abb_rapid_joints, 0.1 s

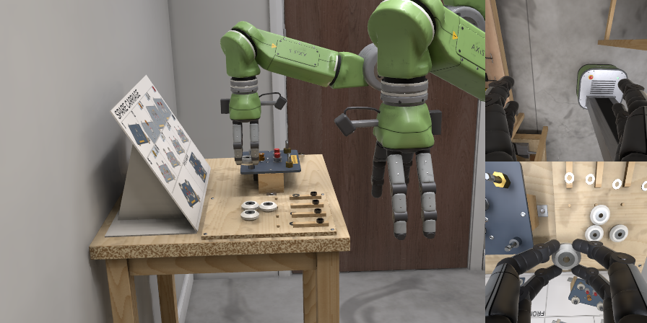R joints -4 21 32 55 127 139 41, 602 -163 930, 1 0 -100, 2 100 0, 14, tips 19 -15 145, 18 16 145, -18 14 145, -18 -14 145. L joints 29 -38 96 60 72 -161 133, 386 364 1009, 0 0 -100, 0 -100 0, 126, tips 18 74 147, 18 -74 147, -18 -74 147, -18 74 147. Torso joints 758. Base. Camera 584 1164 1336, 2 -95 -30, -100 -1 -5
T_ROB_R: MoveAbsJ [-3.7,21.4,32.3,55.3,127.0,139.0,41.4], vmax, fine, tool0;
T_ROB_R: g_MoveTo 14.4;
T_ROB_R: Set_thumb [18.6,-14.7,145.1];
T_ROB_R: Set_index [18.4,15.7,145.5];
T_ROB_R: Set_middle [-18.4,14.4,144.6];
T_ROB_R: Set_ring [-18.4,-13.7,144.7];
T_ROB_L: MoveAbsJ [28.7,-37.9,95.8,59.6,71.7,-161.2,133.0], vmax, fine, tool0;
T_ROB_L: g_MoveTo 126.1;
T_ROB_L: Set_thumb [18.4,74.0,146.6];
T_ROB_L: Set_index [18.4,-74.1,146.5];
T_ROB_L: Set_middle [-18.4,-74.1,146.5];
T_ROB_L: Set_ring [-18.4,74.1,146.5];
Set_torso [758.3];
Set_base [0.0,0.0,0.0];

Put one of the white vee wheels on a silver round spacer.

T_ROB_R: MoveAbsJ [2.1,19.9,36.1,54.1,124.2,142.3,33.1], vmax, fine, tool0;
T_ROB_R: g_MoveTo 0.4;
T_ROB_R: Set_thumb [18.4,-9.2,143.2];
T_ROB_R: Set_index [18.4,7.2,142.5];
T_ROB_R: Set_middle [-18.4,6.9,141.7];
T_ROB_R: Set_ring [-18.4,-6.3,142.3];
T_ROB_L: MoveAbsJ [28.7,-38.0,95.8,59.7,71.7,-161.2,133.0], vmax, fine, tool0;
Set_base [0.1,0.0,0.0];
